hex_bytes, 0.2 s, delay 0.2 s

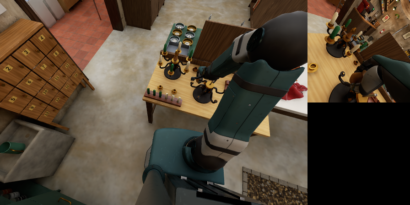R 306 660 490, 11 99 -1, 11 -1 99, 25, tips 16 26 124, 23 67 126, 6 65 125. Base. Camera 886, 0 90 43, 100 0 0

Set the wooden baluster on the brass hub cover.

63787379081A7FD8D6E51800800800800800800800800800800800800
